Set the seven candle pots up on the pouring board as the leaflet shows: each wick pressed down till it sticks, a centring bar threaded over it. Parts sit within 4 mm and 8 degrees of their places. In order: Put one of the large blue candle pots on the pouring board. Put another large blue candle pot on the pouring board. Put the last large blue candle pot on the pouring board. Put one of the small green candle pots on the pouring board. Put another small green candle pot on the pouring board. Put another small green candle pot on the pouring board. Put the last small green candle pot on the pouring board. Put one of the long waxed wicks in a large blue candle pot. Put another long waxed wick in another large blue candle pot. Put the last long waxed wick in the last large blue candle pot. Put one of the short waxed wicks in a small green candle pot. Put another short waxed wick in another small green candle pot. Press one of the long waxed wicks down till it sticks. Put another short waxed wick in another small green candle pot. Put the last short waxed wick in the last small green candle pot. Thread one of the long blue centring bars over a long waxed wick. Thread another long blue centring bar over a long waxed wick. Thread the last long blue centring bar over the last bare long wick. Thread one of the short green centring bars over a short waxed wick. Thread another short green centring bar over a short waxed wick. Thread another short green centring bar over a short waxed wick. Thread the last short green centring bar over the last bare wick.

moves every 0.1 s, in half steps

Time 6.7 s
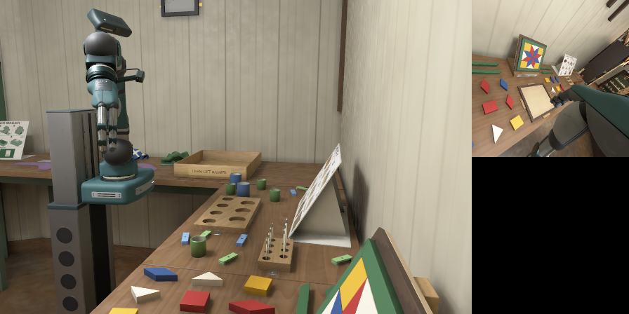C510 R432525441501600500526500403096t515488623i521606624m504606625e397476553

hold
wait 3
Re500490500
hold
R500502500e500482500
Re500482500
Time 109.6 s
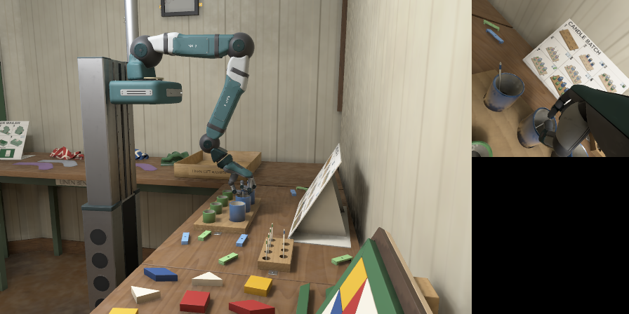C510 R507593577506600498599494487004t518532606i518559607m507545564e503459574

Rt499496500i499507500m500498508
Rm500500505
Rm500499504
R500496500
R500478500m500500502
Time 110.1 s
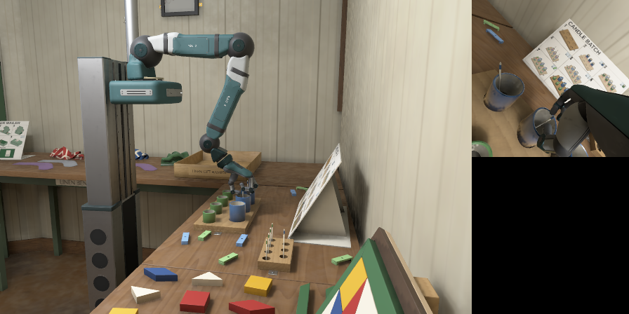C510 R507593577506600498599494487011t517528606i517566607m507543573e503458574

R501458498
R506444479500506500500
R509444455501514502500
R517458426501522502500
R525478403501528502500
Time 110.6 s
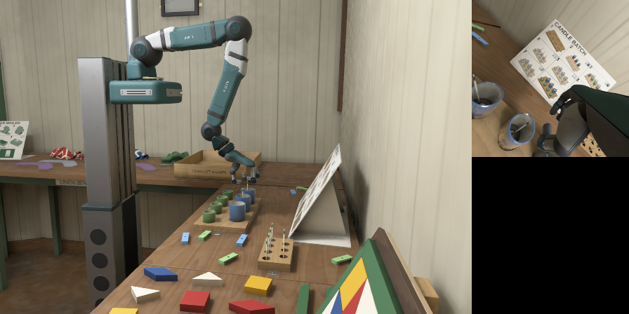C510 R509581569505600498597495478011t517528606i517566607m507544574e501445567

R527492391501528502500
R527498389501528502500
R524500388501526502500
R526500387500524500500
R526498386500522500500
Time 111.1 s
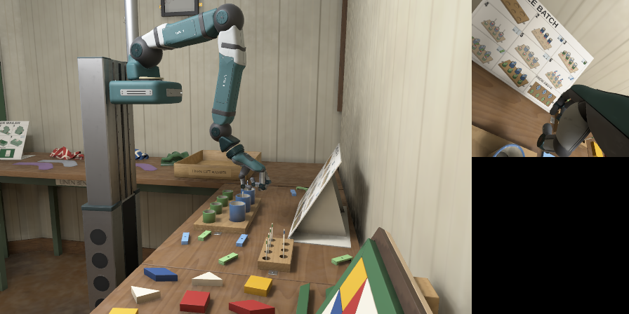C510 R516580541503600498589497455011t517528606i517566607m507544574e493441549

R524498386501522502500
R524498386501520502500
R524500388501518502500
R524500388500518500500
R524500388500516500500
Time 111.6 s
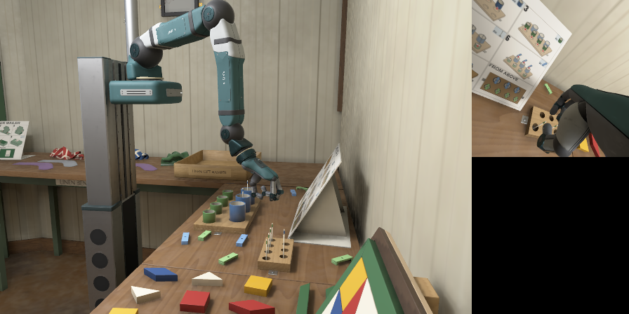C510 R523580513501600499580498440011t517528606i517566607m507544574e486441536

R524498388500514500500
R524498388501514502500
R525504390501514502500
R524512392500512500500
R518526415500510500500
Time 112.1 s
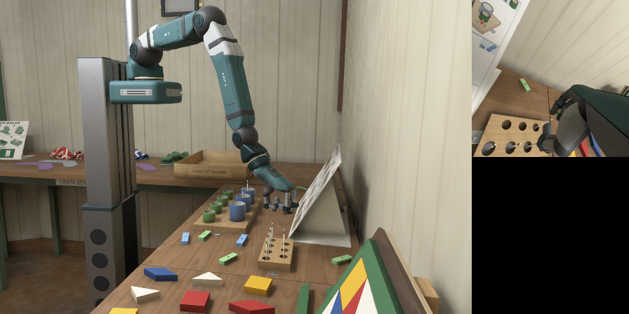C510 R530581485500600500572500431011t517528606i517566607m507544574e480449528

R512534442
R504526472
R501512489
hold
hold
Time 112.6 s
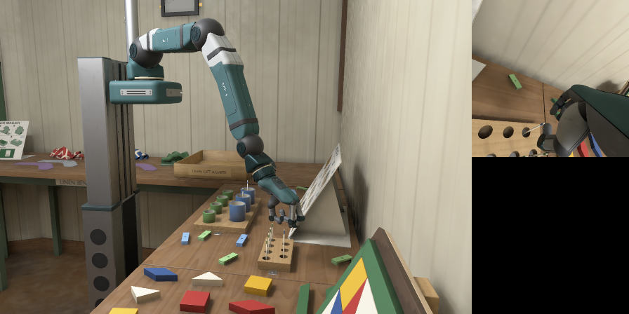C510 R532586477500600500570500429011t517528606i517566607m507544574e479457525

R498518501t500502500i500499500
R498534499500502500500t501505498i501495498m500500499
R498540501t500503500i500497500m499500500
R500530500t501507498i501494498m500500499
R498516501t500499501i500500501m500500501
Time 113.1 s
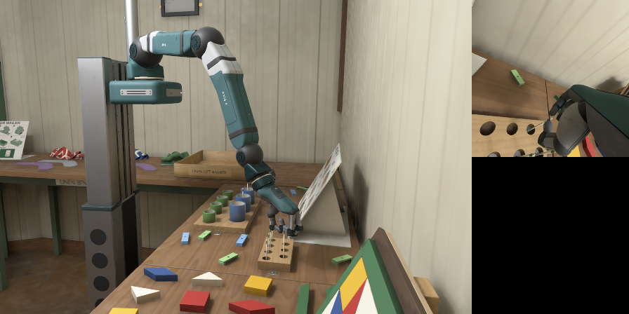C510 R531593477500600500570500428005t518533606i518562607m506544574e479463525

Rt501503498i501495498m500500499
Rt500497501i500502501m500500501
hold
R501500502500500500500i499503502
hold
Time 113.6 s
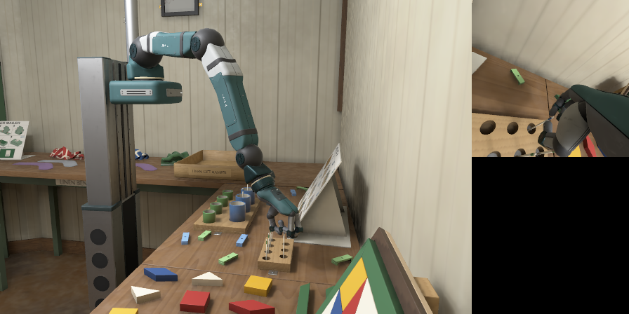C510 R531594477500600500570500428006t518532606i518562608m506544574e479464525

R502500499
R502500499
hold
hold
Rt500505500i501495500
hold
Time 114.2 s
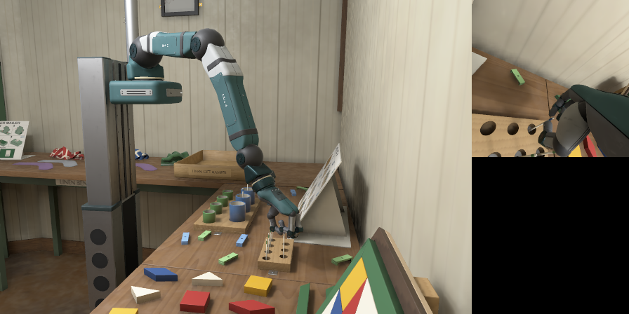C510 R531594477500600500570500428003t518534606i518560608m506544574e479464525

Ri501495500
Ri500495500
Ri500495500
Rt500496500i501495499
Rt500499500i500498499m500500499
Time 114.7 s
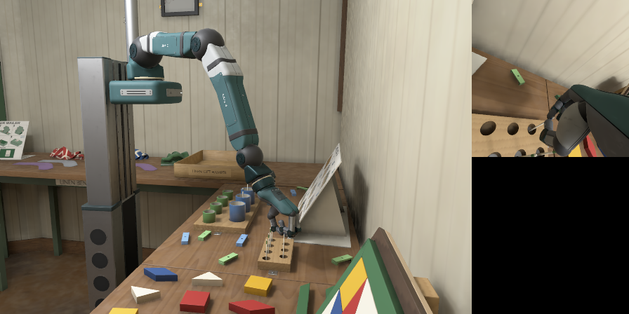C510 R531594477500600500570500428000t518535606i519553608m506543574e479464525

Rt500503499i500497498m500500497
Rt500504500i500498500m499500500
Rt500501501i500501501m500500501
Rt500500499i500499499m500500501
Rt501502498i501497498m500500497
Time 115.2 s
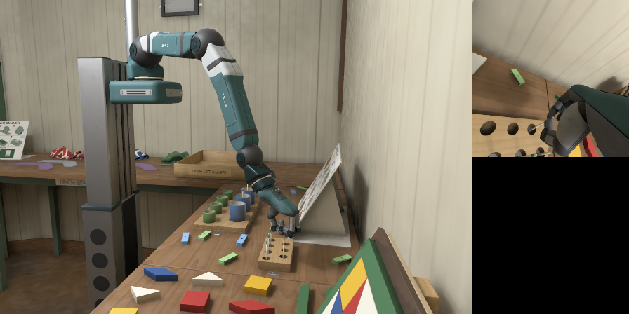C510 R531594477500600500570500428000t518536606i519552607m506543574e479464525

hold
R500492500t500503499i500497499m500500497
R500476500i500497499m500500497
R500456500m500500497
R500438500t501504499m500500497
